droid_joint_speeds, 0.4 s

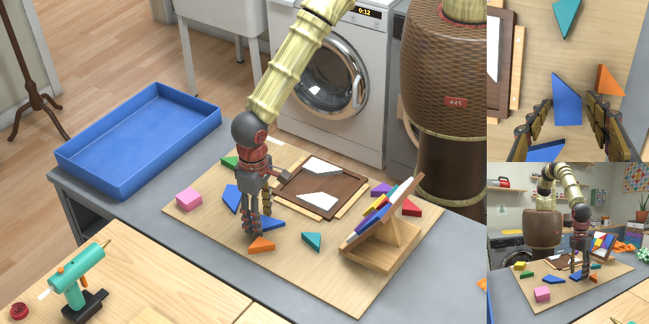R joints 30 64 20 48 0 48 65, 698 -387 37, 0 0 -100, 100 -10 0, 63. Torso joints 415. Camera 1734 113 1194, -68 -35 -64, -37 92 -10

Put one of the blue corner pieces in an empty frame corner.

[0.00, 0.00, 0.00, 0.00, 0.00, 0.01, 0.01, 0.67, 0.000]
